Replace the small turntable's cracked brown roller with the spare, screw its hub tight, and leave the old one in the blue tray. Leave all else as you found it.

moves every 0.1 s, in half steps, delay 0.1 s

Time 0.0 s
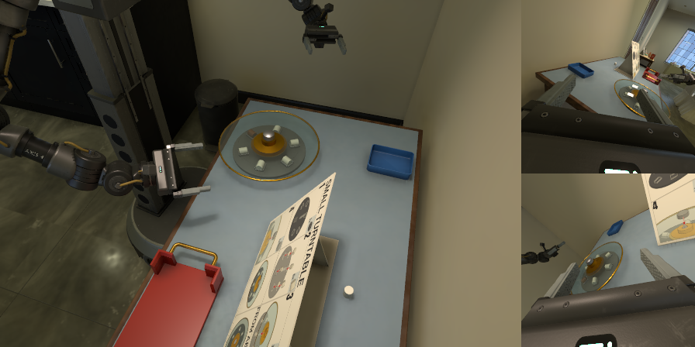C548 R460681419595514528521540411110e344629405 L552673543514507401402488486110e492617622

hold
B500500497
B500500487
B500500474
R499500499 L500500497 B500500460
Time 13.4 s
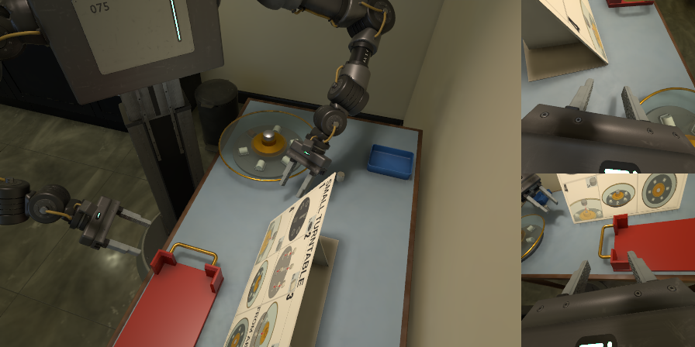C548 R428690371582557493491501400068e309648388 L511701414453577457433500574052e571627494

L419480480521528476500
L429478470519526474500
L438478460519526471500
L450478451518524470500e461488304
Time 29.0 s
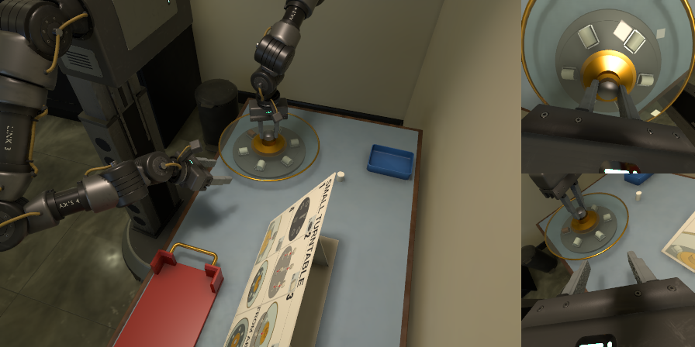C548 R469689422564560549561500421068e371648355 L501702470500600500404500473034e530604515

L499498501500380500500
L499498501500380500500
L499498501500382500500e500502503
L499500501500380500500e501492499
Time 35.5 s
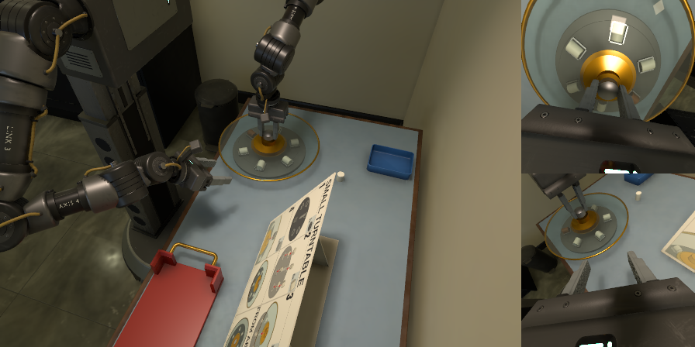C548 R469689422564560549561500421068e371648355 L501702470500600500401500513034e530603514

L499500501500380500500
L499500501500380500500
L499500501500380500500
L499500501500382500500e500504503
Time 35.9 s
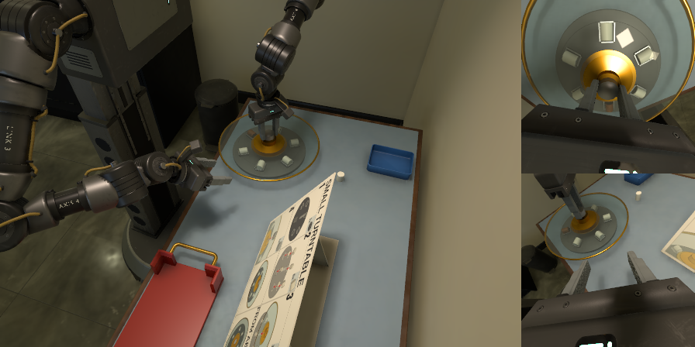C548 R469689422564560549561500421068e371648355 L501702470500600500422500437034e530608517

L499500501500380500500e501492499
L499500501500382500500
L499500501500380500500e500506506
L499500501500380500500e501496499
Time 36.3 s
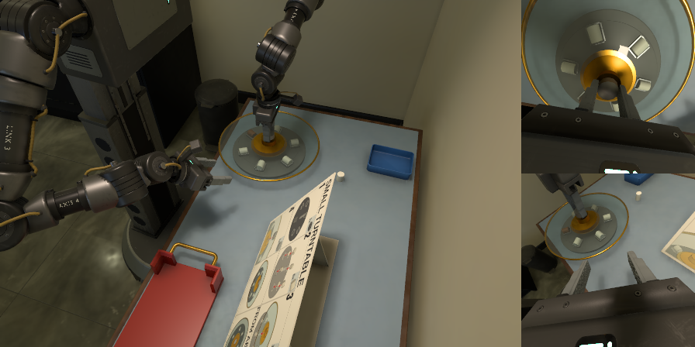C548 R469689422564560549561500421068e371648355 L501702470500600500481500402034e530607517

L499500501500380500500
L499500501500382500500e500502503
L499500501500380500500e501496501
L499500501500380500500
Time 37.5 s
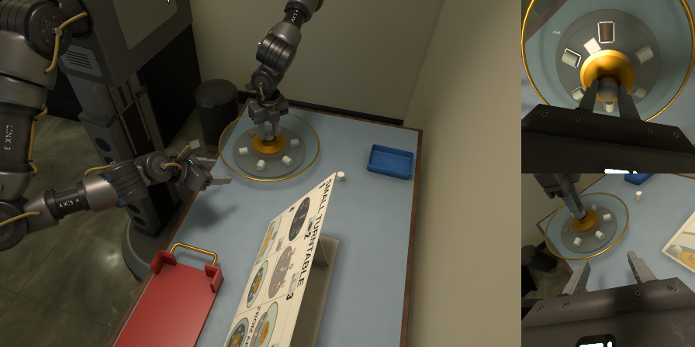C548 R469689422564560549561500421068e371648355 L501702471500600500588500548034e530609518

hold
hold
L500500500500508500500
L500500500500546500500
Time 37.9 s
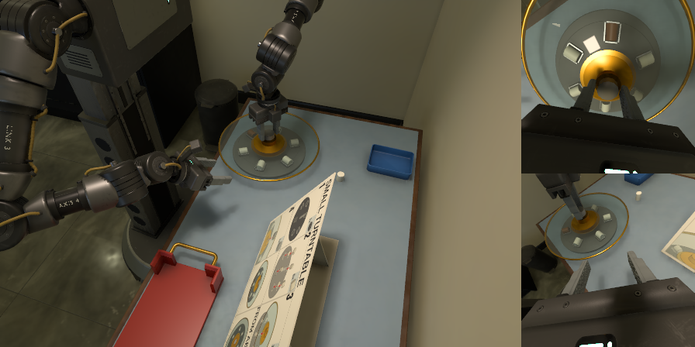C548 R469689422564560549561500421068e371648355 L501702471500600500583500555043e530610518

L500500500500586500500e501482487
L500498500500612500500
L500498500500618500500
L499500501500620500500
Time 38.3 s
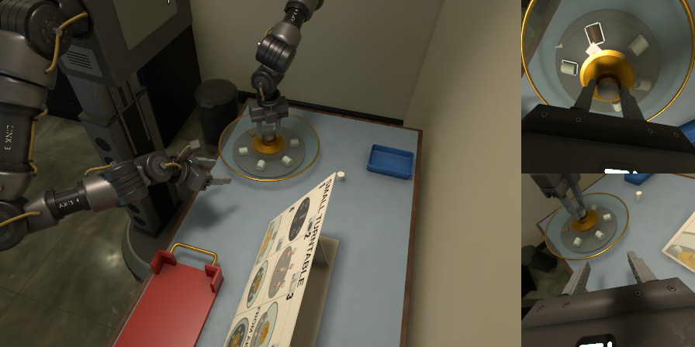C548 R469689422564560549561500421068e371648355 L501702471500600500600500502043e530606516

L500500500499620499500e501476487
L500500500500620500500
L500498500500620500500
L500500500500618500500
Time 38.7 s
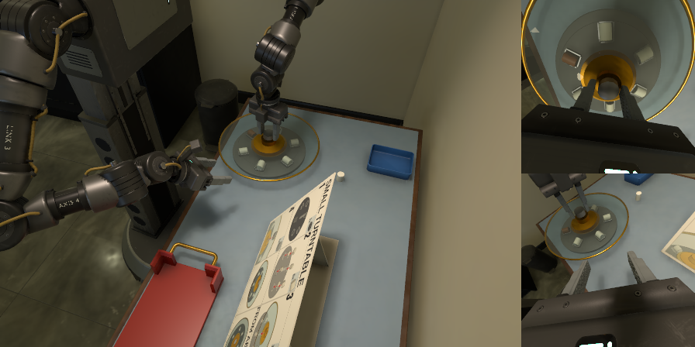C548 R469689422564560549561500421068e371648355 L501702471500600500577500436043e530603514

L499500501500618500500e500476486
L500500500500618500500
L500498500500618500500
L500500500500618500500e498476484
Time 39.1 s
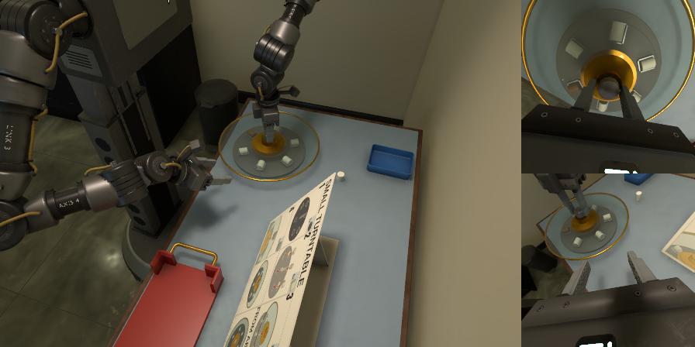C548 R469689422564560549561500421068e371648355 L501702471500600500497500400043e530598511

L501500501500620500500
L500500500500620500500
L500498500500620500500e501496501
L499500501500620500500
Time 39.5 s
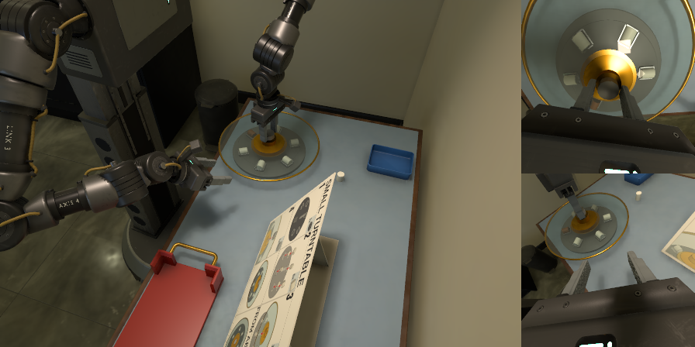C548 R469689422564560549561500421068e371648355 L501702471500600500433500426043e530594508

L501500501500618500500e501502504
L500500500500620500500e501498501
L500500500500618500500
L500500500500620500500e501504504
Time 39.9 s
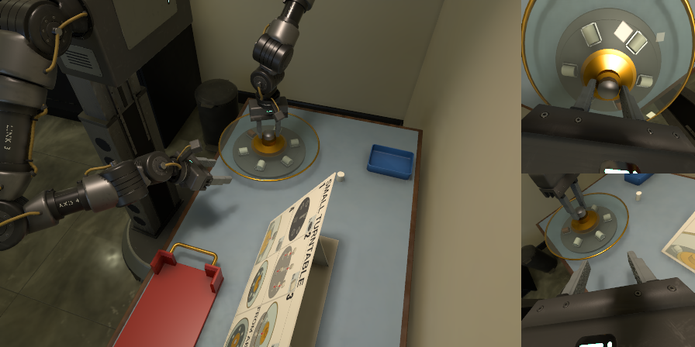C548 R469689422564560549561500421068e371648355 L501702471500600500400500507043e530594508

L500500500500618500500
L500500500500620500500
L500500500500620500500e500500500
L500498500500618500500
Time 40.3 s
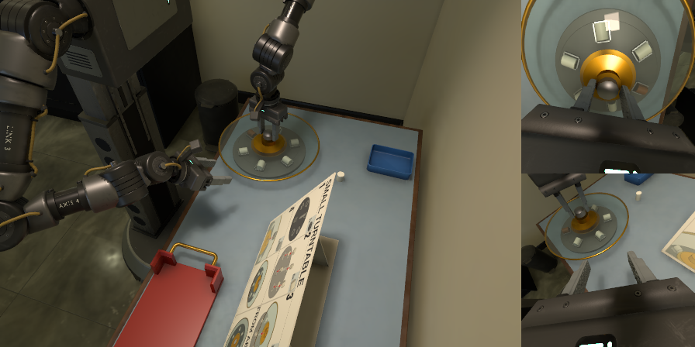C548 R469689422564560549561500421068e371648355 L501702471500600500429500570043e530593508

L499500501501610501500
L500500500500576500500
L500500500500534500500
hold
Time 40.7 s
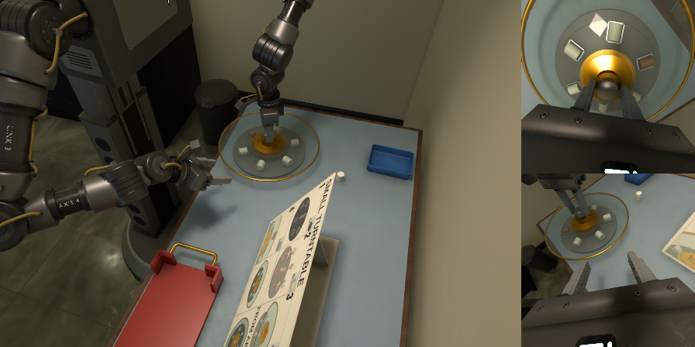C548 R469689422564560549561500421068e371649355 L501702471500600500491500600043e530592507

L500500500500500500480
L500500500
hold
hold
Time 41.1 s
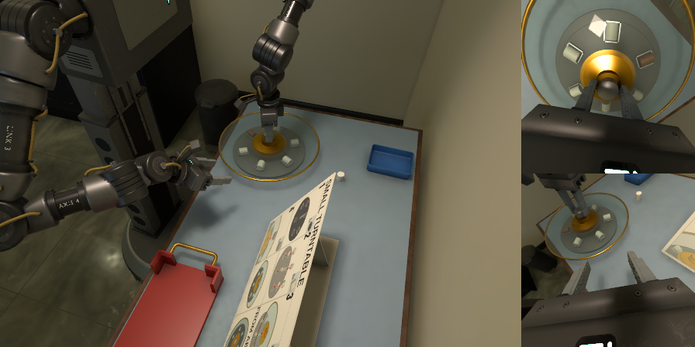C548 R469689422564560549561500421068e371649355 L501702471500600500494500600035e530592507

hold
hold
L499500501500456500500
L499500501500410500500
L499498501500384500500
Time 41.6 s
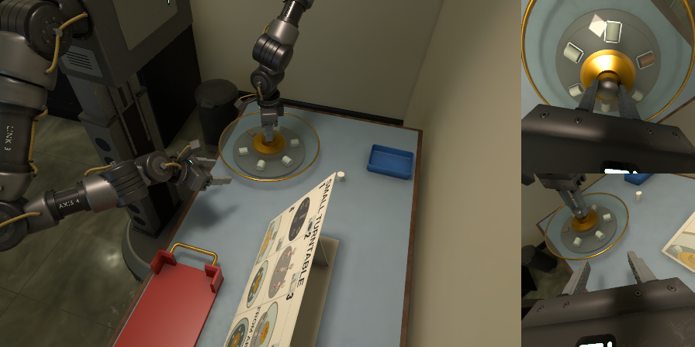C548 R469689422564560549561500421068e371649355 L501702471500600500487500599035e530593508

L499498501500382500500
L499500501500382500500
L499500501499382501500
L499500501499380501500e502518516
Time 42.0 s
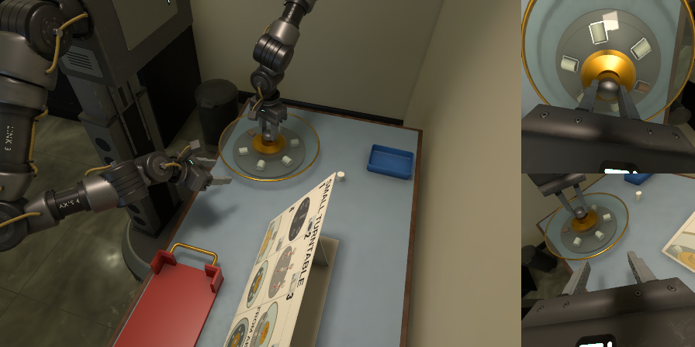C548 R469689422564560549561500421068e371649355 L501702470500600500420500560034e530598511

L499500501500382500500
L499500501500382500500
L499500501500382500500
L499498501500382500500
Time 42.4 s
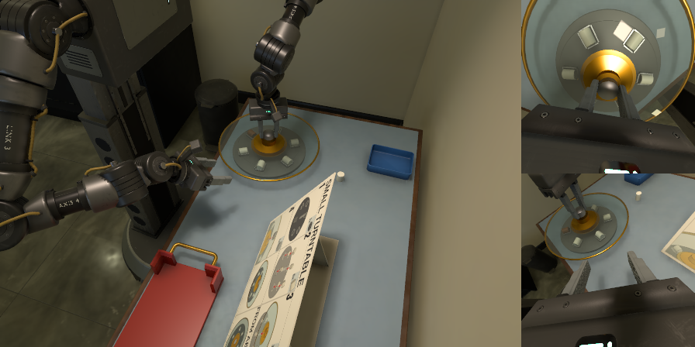C548 R469689422564560549561500421068e371648355 L501702470500600500401500484034e530602514

L499498501500382500500
L499498501499382501500
L499498501499382501500e499516510
L499500501500382500500e501500501
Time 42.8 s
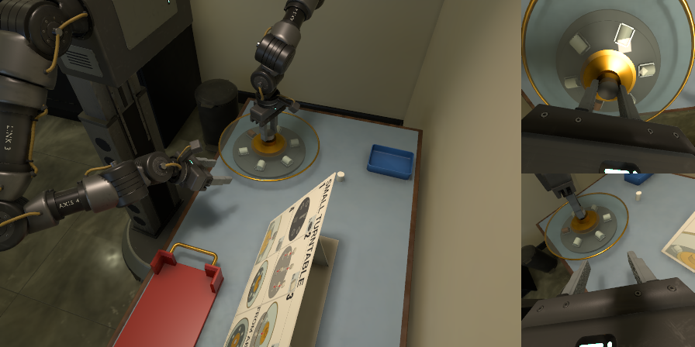C548 R469689422564560549561500421068e371648355 L501702471500600500450500413034e530607517

L499500501500382500500e501492496
L499500501500382500500
L499500501500382500500e500508506
L499500501499382501500e500498500
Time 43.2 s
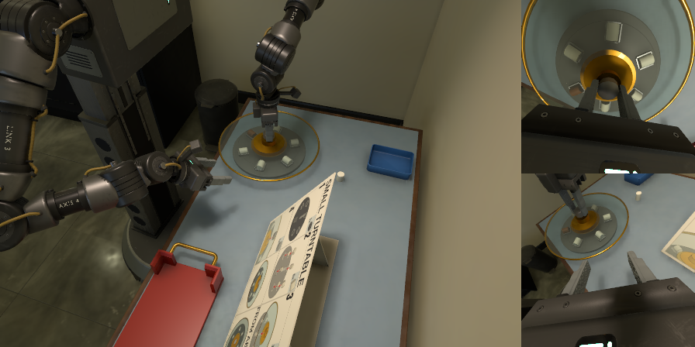C548 R469689422564560549561500421068e371648355 L501702471500600500518500402034e530607516

L499500501499380501500
L499500501500382500500e500502503
L499498501500390500500e500494497
L499496501500426500500
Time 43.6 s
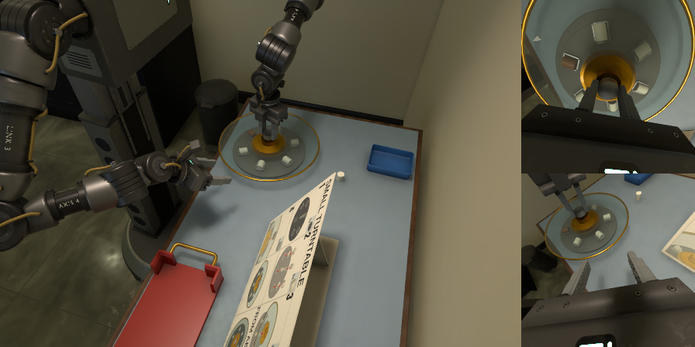C548 R469689422564560549561500421068e371648355 L501702471500600500588500452034e530607517

L500494500500468500500
L500494500
hold
hold
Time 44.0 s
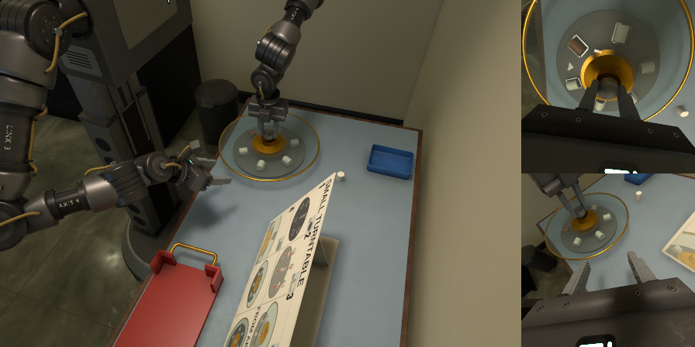C548 R469689422564560549561500421068e371648355 L501701471500600500596500474034e530606517

L500498500
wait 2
R513498521 L500484500
R528498546 L504468504
R544500573 L523450517
